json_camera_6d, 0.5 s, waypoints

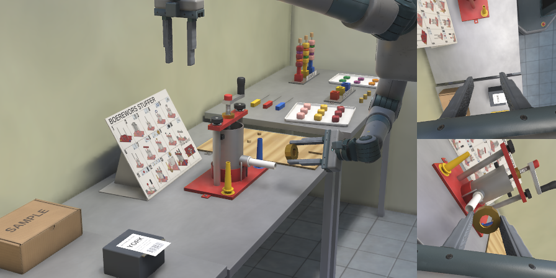R 279 44 2240, -82 5 57, 15 -94 30, 55. L -78 -216 1853, 0 95 33, 89 15 -43, 57. Camera 884, 0 -95 -32
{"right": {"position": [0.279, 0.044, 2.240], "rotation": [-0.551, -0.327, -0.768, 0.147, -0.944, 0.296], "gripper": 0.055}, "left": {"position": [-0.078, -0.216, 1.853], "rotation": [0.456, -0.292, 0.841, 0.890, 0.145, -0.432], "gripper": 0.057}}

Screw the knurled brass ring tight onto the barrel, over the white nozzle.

{"right": {"position": [0.245, 0.094, 2.247], "rotation": [-0.396, -0.216, -0.892, 0.216, -0.966, 0.138], "gripper": 0.045}, "left": {"position": [-0.078, -0.216, 1.853], "rotation": [0.456, -0.291, 0.841, 0.890, 0.145, -0.432], "gripper": 0.057}}
